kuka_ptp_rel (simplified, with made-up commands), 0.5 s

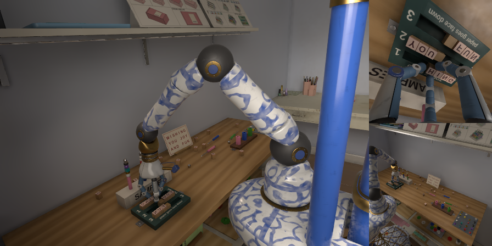R joints -46 33 -23 107 22 43 -79, 455 226 37, 0 5 -100, 1 100 5, 24, tips 0 -19 145, 18 10 146, -19 9 146. Torso joints 475. Base. Camera -120 653 546, 64 -70 -32, -75 -65 -9

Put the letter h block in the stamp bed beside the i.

PTP_REL {A1 -0.17, A2 -2.71, A3 -0.36, A4 -0.95, A5 -2.30, A6 3.36, A7 -0.66}
GRIP(26.3)
SET_index({index_x 1.1, index_y 1.0, index_z -0.3})
